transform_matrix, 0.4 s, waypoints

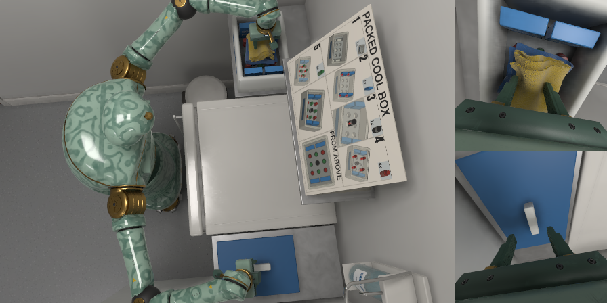R 551 -492 115, 34 0 -94, -4 100 -1, 60. L 644 356 131, 4 0 -100, -100 -3 -4, 50. Base. Camera 470 -306 1277, 1 21 -98, 100 -5 0
right matrix: -0.939 -0.037 0.343 0.551 -0.039 0.999 0.002 -0.492 -0.343 -0.011 -0.939 0.115; gripper: 0.060
left matrix: 0.035 -0.999 0.041 0.644 -0.999 -0.035 -0.001 0.356 0.003 -0.041 -0.999 0.131; gripper: 0.050
base: 0.000 0.000 0.000

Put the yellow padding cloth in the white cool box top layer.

right matrix: -0.938 -0.039 0.344 0.551 -0.041 0.999 0.002 -0.493 -0.344 -0.012 -0.939 0.115
left matrix: 0.034 -0.998 0.044 0.646 -0.999 -0.034 -0.001 0.356 0.003 -0.044 -0.999 0.131; gripper: 0.066
